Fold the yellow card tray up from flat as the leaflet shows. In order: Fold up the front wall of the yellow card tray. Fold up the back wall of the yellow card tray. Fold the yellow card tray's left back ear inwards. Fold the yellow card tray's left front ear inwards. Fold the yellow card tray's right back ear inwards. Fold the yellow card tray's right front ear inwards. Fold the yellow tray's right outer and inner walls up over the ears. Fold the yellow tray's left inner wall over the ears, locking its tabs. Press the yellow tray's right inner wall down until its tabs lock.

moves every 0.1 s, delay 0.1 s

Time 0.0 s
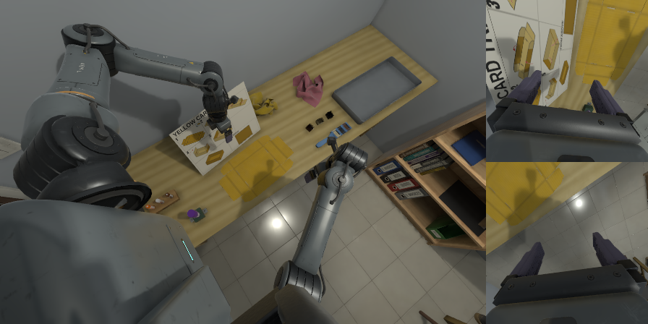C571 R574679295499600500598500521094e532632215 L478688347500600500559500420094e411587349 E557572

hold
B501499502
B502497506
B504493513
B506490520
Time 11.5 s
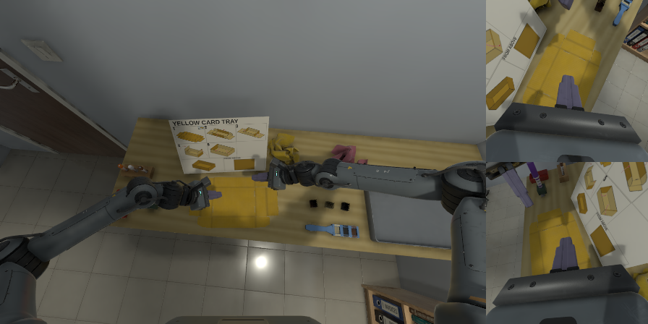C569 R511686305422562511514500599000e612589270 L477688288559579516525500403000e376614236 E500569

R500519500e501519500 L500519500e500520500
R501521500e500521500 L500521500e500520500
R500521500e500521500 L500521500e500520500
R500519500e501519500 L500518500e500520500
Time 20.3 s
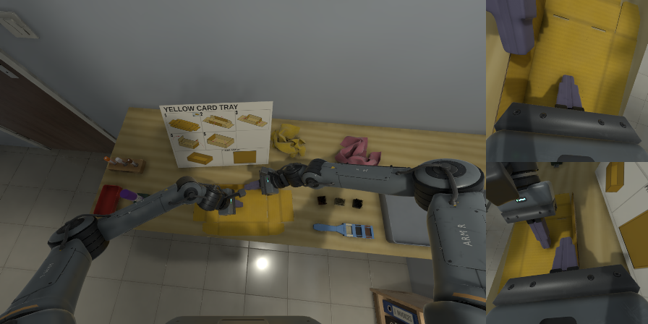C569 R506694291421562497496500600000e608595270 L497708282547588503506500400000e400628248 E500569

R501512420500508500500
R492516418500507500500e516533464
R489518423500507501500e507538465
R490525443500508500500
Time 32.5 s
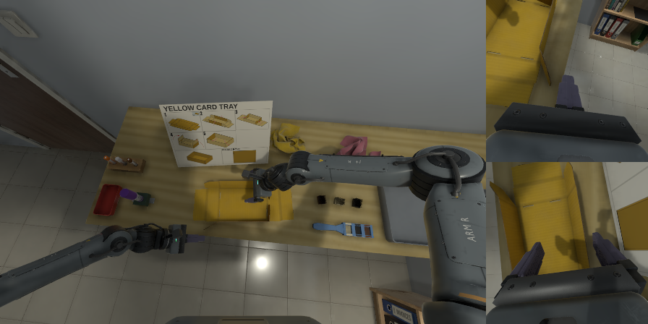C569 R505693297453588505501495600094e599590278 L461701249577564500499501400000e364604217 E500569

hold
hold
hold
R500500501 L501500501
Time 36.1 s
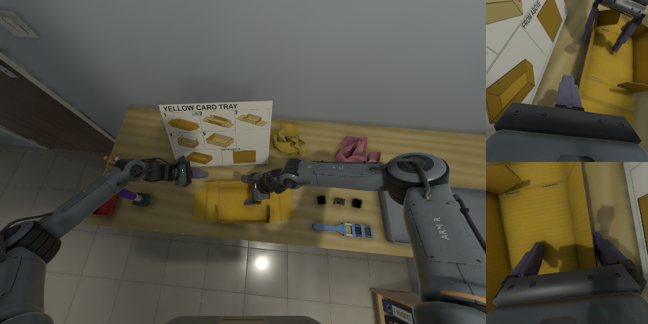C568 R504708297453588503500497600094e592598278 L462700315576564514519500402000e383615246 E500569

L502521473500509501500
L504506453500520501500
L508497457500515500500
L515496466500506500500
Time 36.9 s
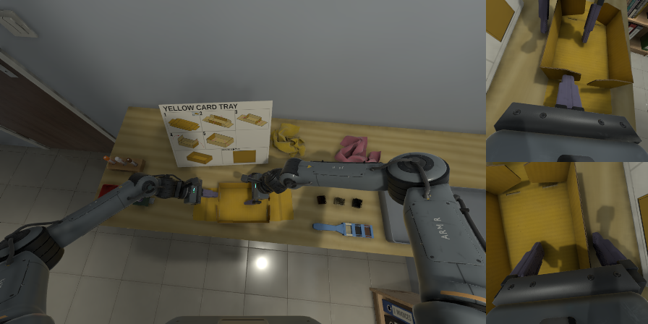C569 R504708297453588503500496600094e592598278 L476703291576565500500500400000e382618242 E500569

L539506508
L537507520
L523504518
L503501506
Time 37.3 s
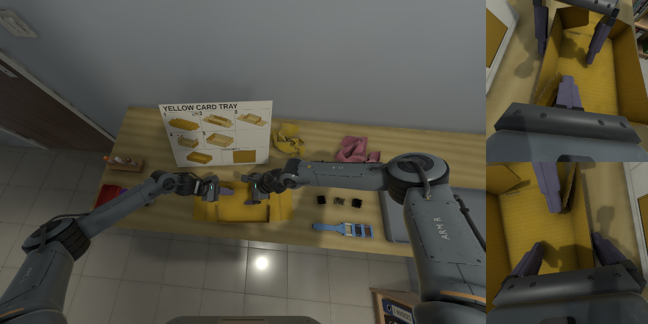C569 R504708297453588503500496600094e592598278 L491706296577564499500500400000e393623248 E500569

L476497489
L455493479500496500540
L443492485499481501540
L441492497499465502540
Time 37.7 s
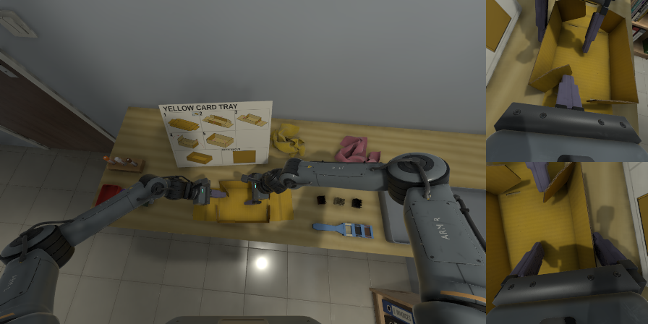C569 R504708297453588503500496600094e592598278 L474703291575565509512499401000e379618237 E500569

L440495503498458503540
L439499506498456503532
L438501507499455503500
L441501505499459503500
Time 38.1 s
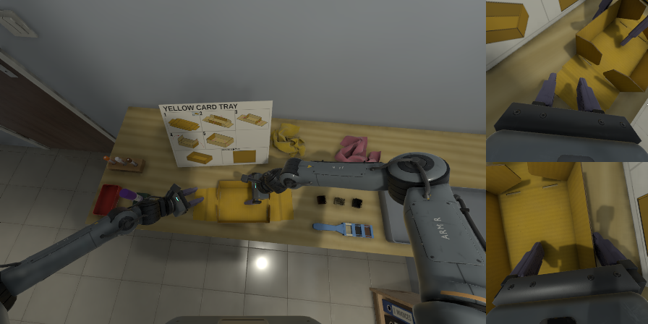C569 R504708297453588503500496600094e592598278 L447702293552569550570499429044e366609216 E500569

L463501503499474502500
L487501502
hold
hold
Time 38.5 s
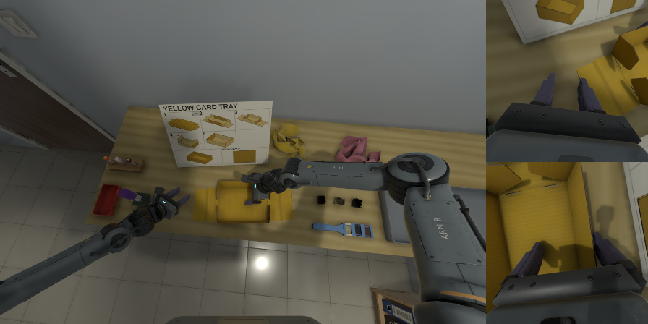C569 R504708297453588503500496600094e592598278 L438702294538571560585499447044e365607213 E500569

hold
hold
hold
L500500499
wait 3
L499507498500484501500e510517489
L499514496500470501500
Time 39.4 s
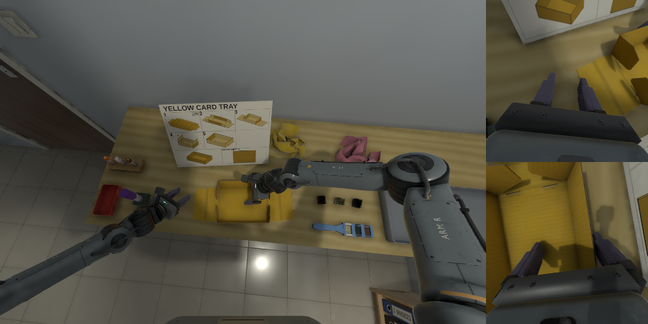C569 R504708297453588503500496600094e592598278 L437702294535571561586500450044e367610211 E500569

L503516492500473500500
L503512495500482500500
L506507498500491500500
L510504499
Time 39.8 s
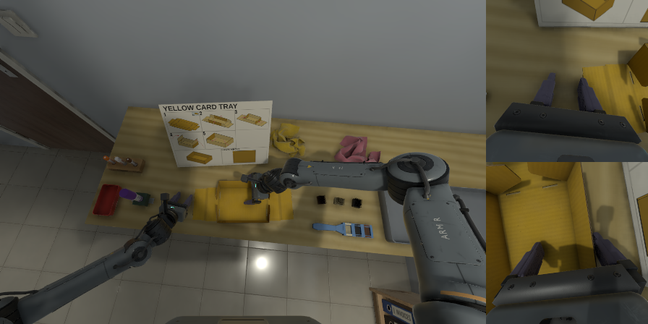C569 R504708297453588503500496600094e592598278 L438708292514571569598500480044e373620206 E500569

L511504499
L511504500
L509503500
L508501500
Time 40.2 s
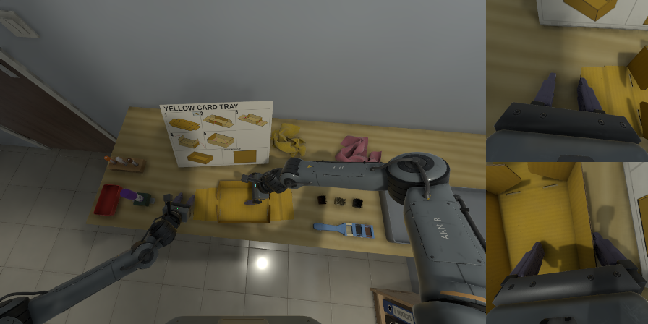C569 R504708297453588503499496600094e592598278 L440708292511571570599501483043e376622206 E500569

L508495500
L508489500
L508485500
L510485500
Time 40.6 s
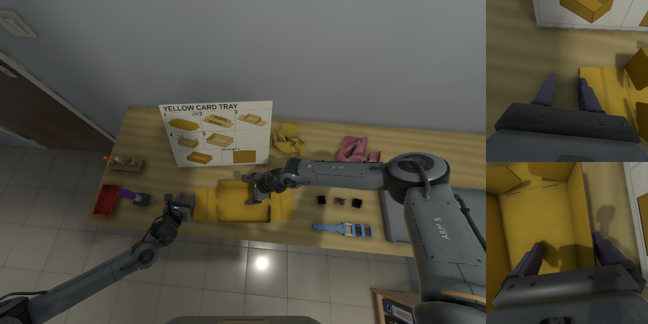C569 R505708297454589503499496600094e592597278 L441705292511571570599501483043e375621206 E500569

L512486500
L511489500
L498501500
L484513500
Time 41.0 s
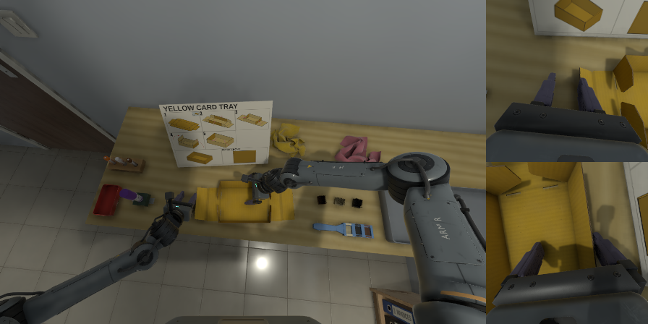C569 R505708297454589503499496600094e592598278 L444699292512571570599500483044e374620206 E500569

L483519499
L491520499
L503515499
L510507500
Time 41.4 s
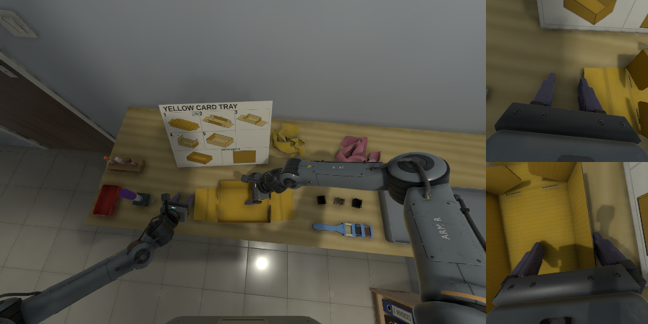C569 R505708297454589503499496600094e592597278 L439708292512571570599500483044e375621206 E500569

L509502500
L507500501
L508493500
L510486500
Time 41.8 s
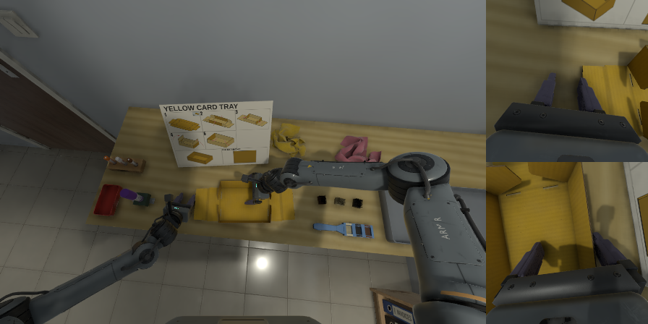C569 R505708297454589503499496600094e592597278 L441708292511571570599501483043e376622206 E500569

L511480499
R498503499502501500492 L513477500
R498503498 L514478500
R498504496502500501485 L515479500500500500500
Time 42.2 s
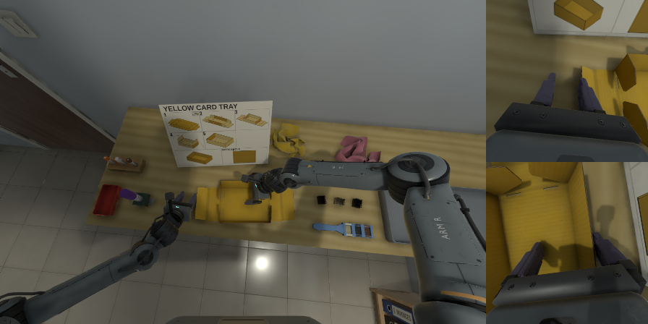C569 R505708297454589503499496600094e592597278 L445698292512571570599500483044e374621206 E500569

R498504494 L518481500500499500500
R499504492501501500478 L521483499500498500500
R499504496 L524486499500497500500
R499504497 L526488499500496500500
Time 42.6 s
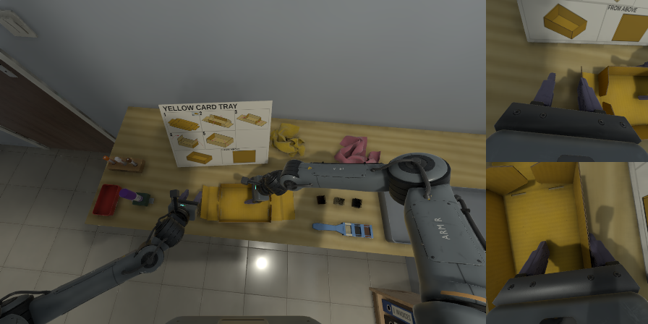C569 R505708295454589503499496600071e593598278 L452691292511571570599500485044e377624206 E500569

L528490499500496500500
L528494499500496498500
L528503498500494490500
L526510498500493482500
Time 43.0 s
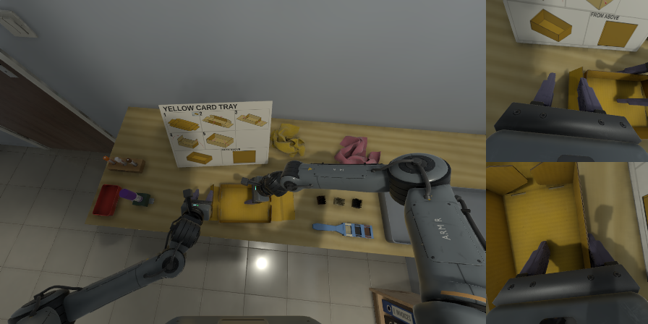C569 R505708294454589504499495600070e593598278 L466688291508571570600497492044e391635207 E500569

L521513498500494478500
L518514498499496477500
L515513498499498482500
L512511498500499490500
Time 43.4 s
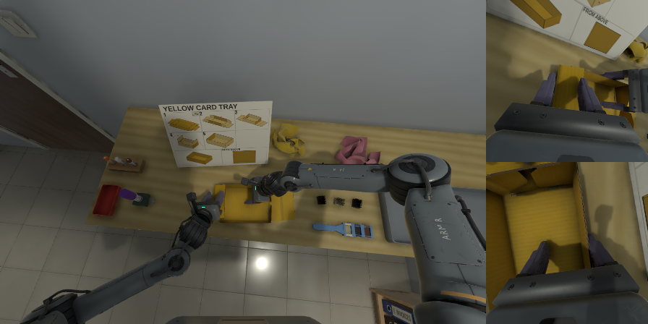C569 R505708294454589504499495600070e593598278 L475693291524566571594465500044e391635203 E500569

L507511498500500496500
L504516498
L502520498
L503523498
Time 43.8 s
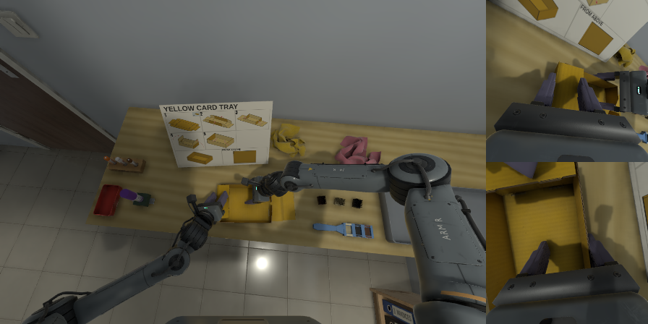C569 R505708295454589504499495600070e593598278 L477693291528563573591459500043e392636203 E500569

L504523498
L504510502499501499500
hold
hold
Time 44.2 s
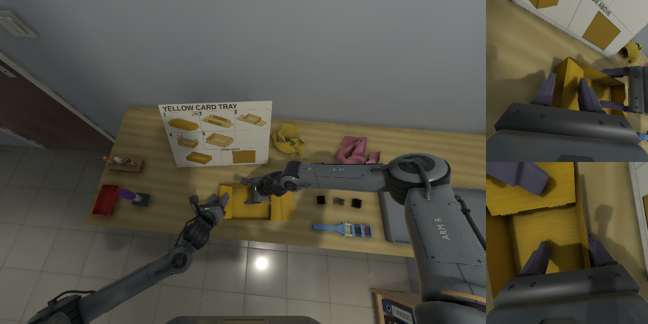C569 R505708294454589504499495600070e593598278 L478699291528565571592460500044e393636203 E500569

hold
hold
hold
hold
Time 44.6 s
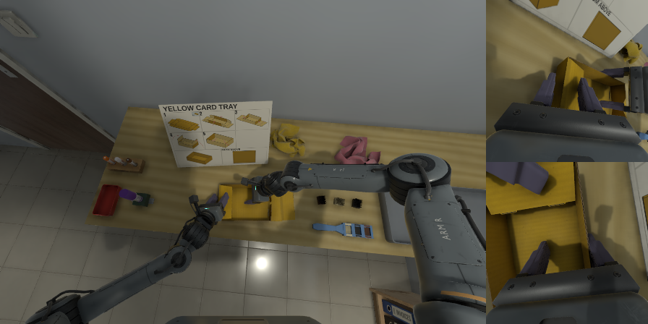C569 R505708294454589504499495600070e593598278 L478699291528565571591460500044e393636203 E500569

L499503499500500509494
L499505499500500517484
L499506499499500520500
L496507499499500520479
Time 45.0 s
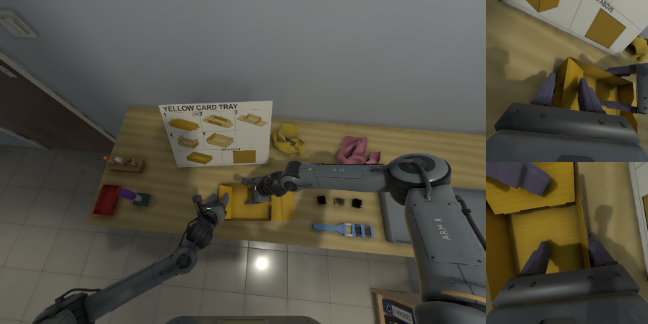C569 R505708294454589504499495600070e593598278 L478700291518568571597475500044e399640205 E500569

L494508499500500518500
R499504497 L493508498500500515463
L494505499
L493505499499499504500
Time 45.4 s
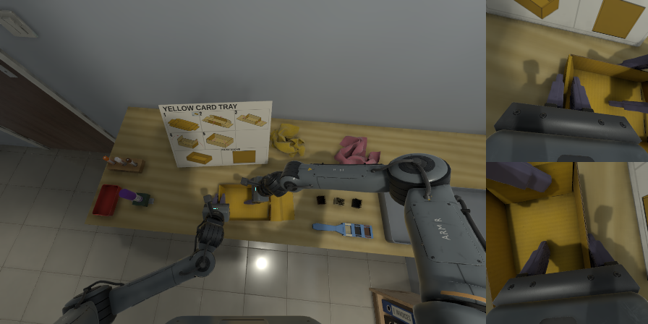C569 R504708294454589504500495600071e593598277 L477702291502570571600498499015e406643208 E500569

hold
hold
hold
hold
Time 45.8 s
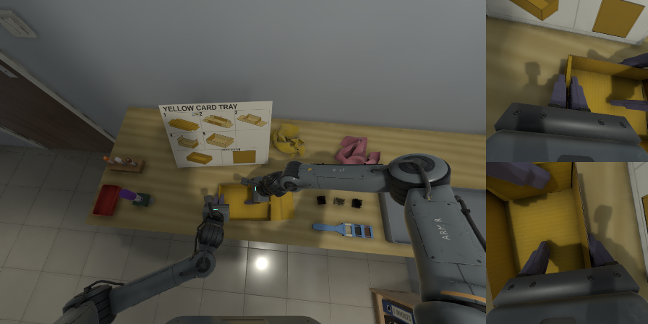C569 R504708295454589504500495600071e593598277 L476702291503570572600497498011e406643207 E500569

L497503500
L498501501
L498500502
L499499502
hold
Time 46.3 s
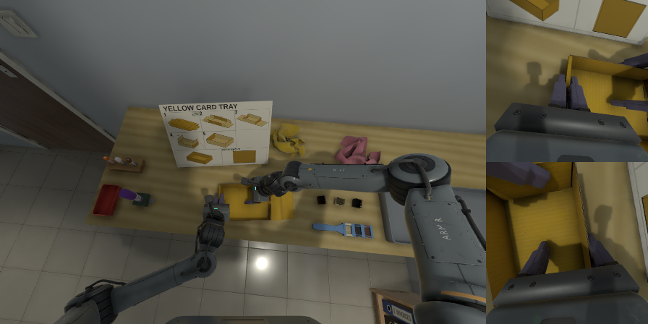C569 R504708295454589504500495600071e593598278 L476702291502570571600499499011e407644208 E500569

hold
hold
R500487498501500500508 L499508501499499501506
R502470500501501501500 L499515501
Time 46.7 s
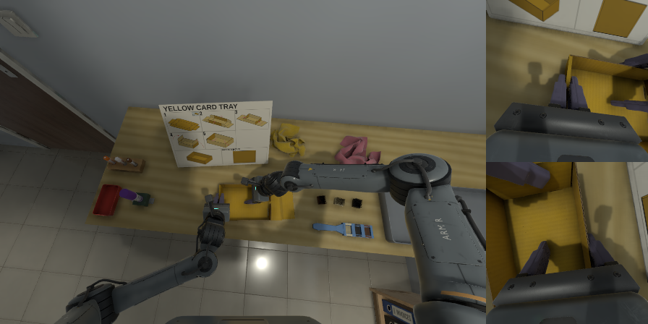C569 R505708294454589504500495600071e594597278 L476702291502570571600499499011e407644208 E500569

R512460503502511504500 L498520501
R529462502502521506497 L499524501
R549474493503525507497 L500523497499499501506
R565487486503526508497 L499522496499500501500
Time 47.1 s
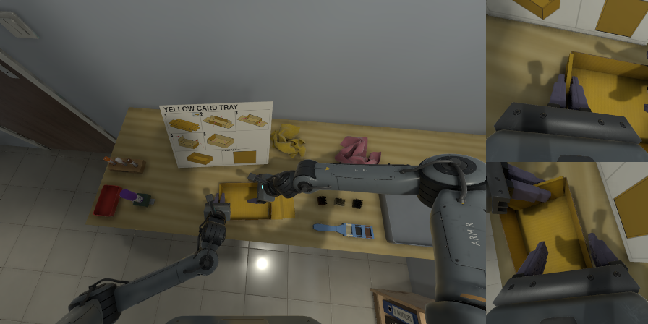C568 R513692295450585517521493597079e614591268 L476705292500571571600499500013e409644208 E500569

R574498487502526508497e560493438
R576505494503526508497e547492440
R574512499503526508500 L499511497
R571518502503526508497 L499507497
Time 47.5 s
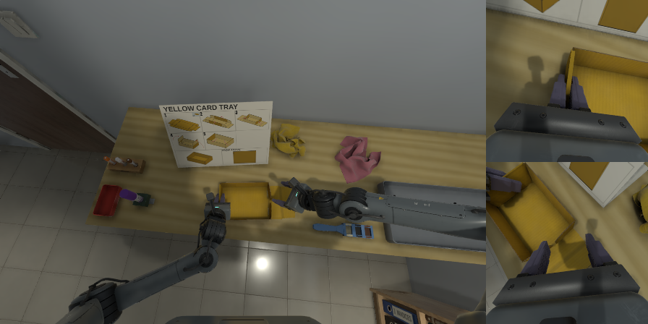C568 R544691292452578540558494581076e635588242 L476706292500573568600499501012e408644208 E500569

R553523507503526508500 L499506497
R533526509503524507497
R514517506502515504500
R504506501500506501497
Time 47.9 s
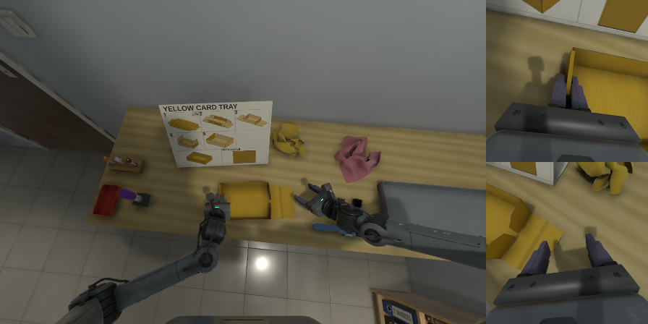C568 R565701295462571559584499555072e636593235 L476706292500573569600499500012e408644209 E500569

R500501500500501500500
hold
R499501498500500500497
hold
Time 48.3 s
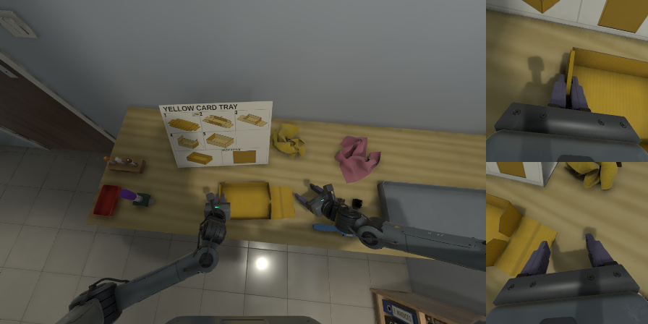C568 R565702296463571560585499553069e636593235 L476706292500573569600499500012e408644209 E500569

hold
R500500498500500500497
R500500498500500500497
R500501498500500500497
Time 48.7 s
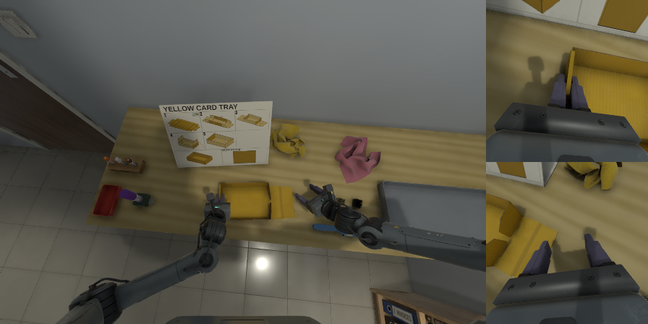C568 R565701296463571560585499553063e636593235 L476706292500573569600499500012e408644209 E500569

R500501499500500500497
R500501499499500500497
R501500498499500500497
R501500498500500500497
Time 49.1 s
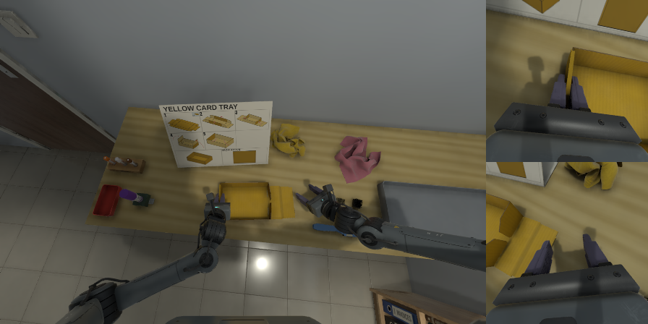C568 R565702296463571560585500553057e636593235 L476706292500573568600499500012e408644208 E500569

R500501498500500500497
R500501498500500500497
R500500498500500500497
R500500498500500500497
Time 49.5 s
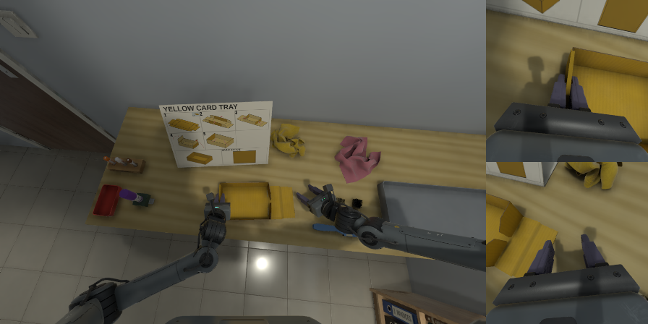C568 R565702296463571560585500553051e636593235 L476706292500573568600499500012e408644209 E500569

R500501499500500500497
R500501499500500500497
R500502498500503500496
R501510497500516500500
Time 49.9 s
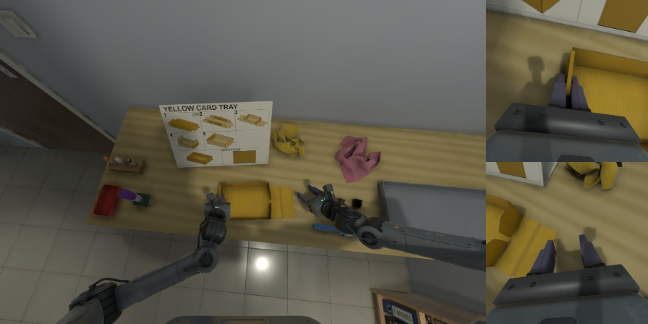C568 R565702296463571561585499552044e636594236 L476706292500573568600499500012e408644209 E500569

R501516496499528500500e484527508
R498516494499525501500
R496513495500516500500
R493508496500508499500
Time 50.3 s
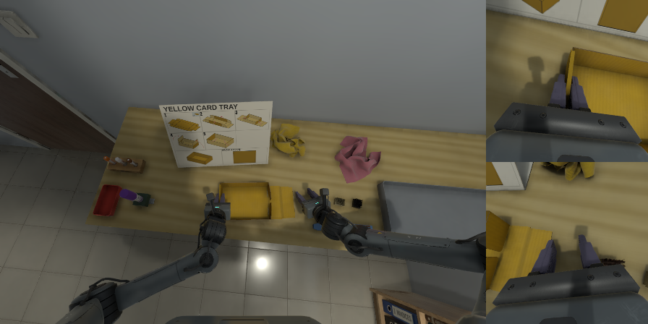C568 R565708295484571569597500522044e629604238 L476706292500573568600499500012e408644209 E500569

R490503497
R489503498
R491503499
R493502499
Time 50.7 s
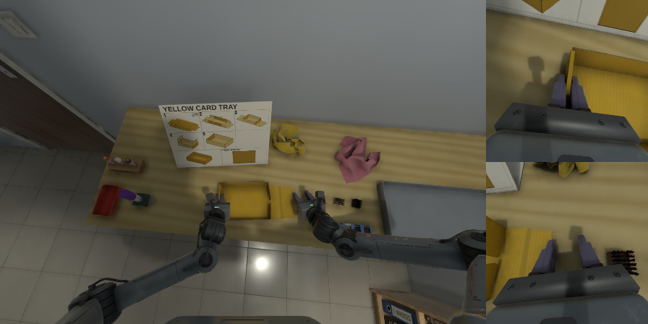C568 R563708294488571569598499517043e628607239 L476706292500573568600499500012e408644209 E500569

R494499499
R493494499
R493488499
R491485498
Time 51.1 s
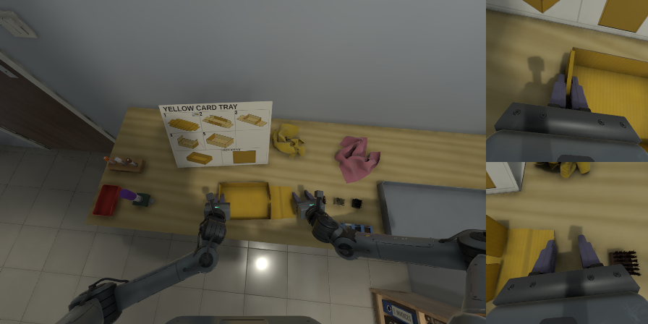C568 R562707294489571569599499517043e628606239 L476706292500573568600499501012e408644208 E500569

R488485498
R486487498
R488490498
R502502498
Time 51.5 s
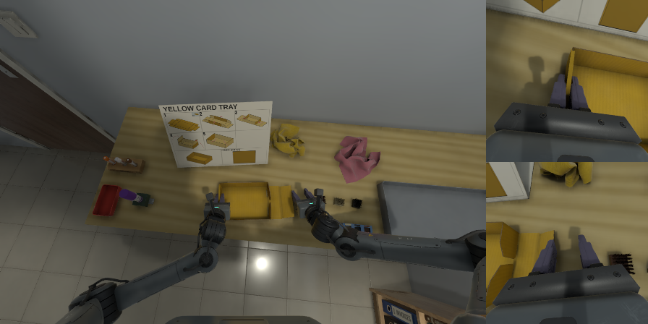C568 R559700294489571569599499517043e629604239 L476706292500573568600499501012e408644208 E500569

R516515498
R516521498
R507520498
R496514498
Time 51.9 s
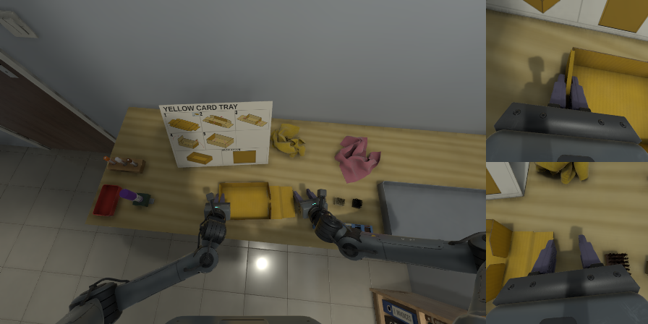C568 R564706294488571569598500518044e629605238 L476706292500573568600500501012e408644209 E500569

R490507498e492507507
R491501498
R491499498
R490492498
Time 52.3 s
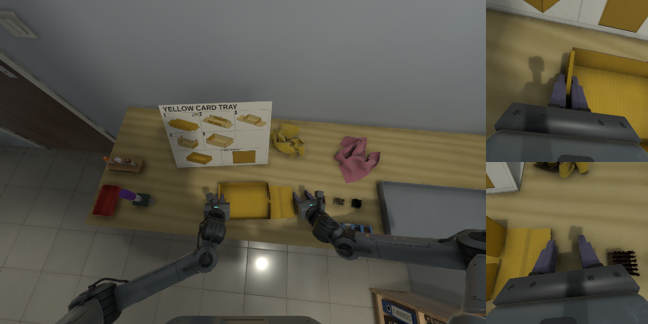C568 R563708294489571569599499517043e627607239 L476706292500573568600500501012e408644208 E500569

R489484498 L500506498
R487479498
R486478498
R486479498
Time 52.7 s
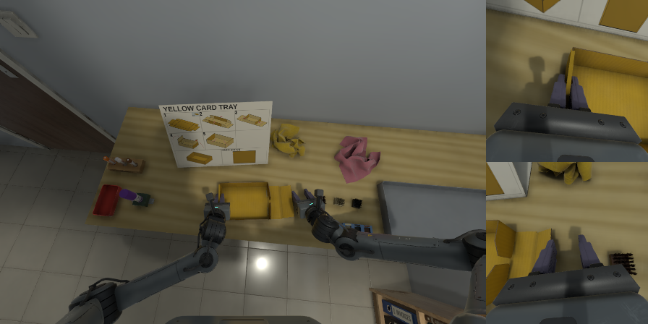C568 R559701294488571569598499517044e630604239 L476706292500573568600500501012e409644209 E500569

R485480498500500501500
R482482498
R478484498500502500500
R475486498500503500500
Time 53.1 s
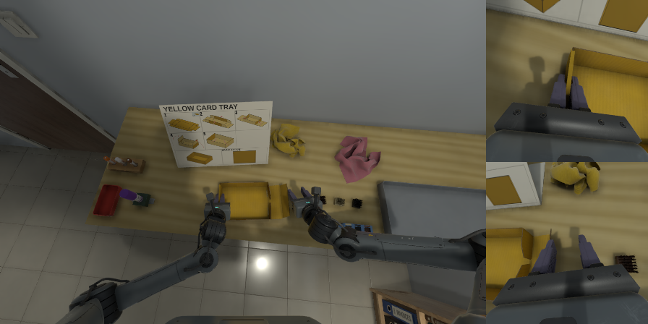C569 R552692294488571569599500517044e628604240 L476706292500573568600500501012e408644209 E500569

R474489497500504500500e482514516
R473491497500505500500
R473496497500505502500
R472504497499505511500
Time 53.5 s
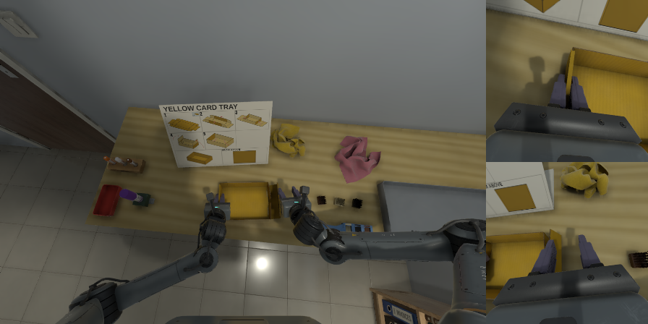C569 R542688294492571570599500511044e622609246 L476706292500573568600500501012e409644209 E500569

R474512497499506519500
R479514497499506523500
R482514497499504523500
R486512498499502516500
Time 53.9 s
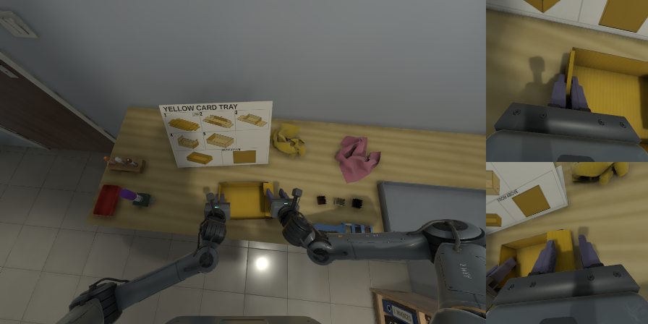C569 R530691293481568571597525502044e618615244 L476706292500573568600500501012e409644209 E500569

R488511498499500509500
R493510499
R499510498
R500509498
